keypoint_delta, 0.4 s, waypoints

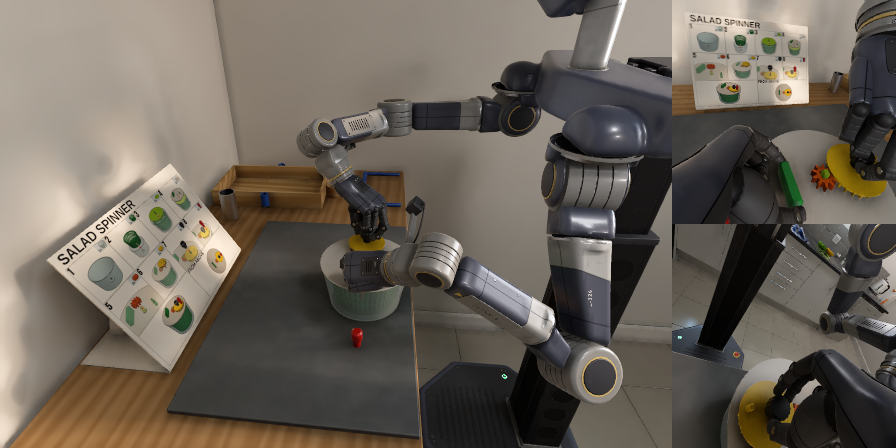R 62 471 751, 0 100 0, 88 0 -47, 25, tips 14 25 124, 24 65 126, 6 65 126, -10 40 66, -22 39 60. L 48 498 644, 7 73 68, 99 0 -11, 33, tips 15 -13 125, 15 -79 125, 6 -45 63, -10 -43 56, -22 -41 51. Base. Camera 637, -1 51 86, 100 2 0

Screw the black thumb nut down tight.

R499501499530499505472499498t504526492i498489496m499489495r500500496l501502496 L500500500484501502515501499t500479497i502520497m500501501r500500500l501501501 B500500500
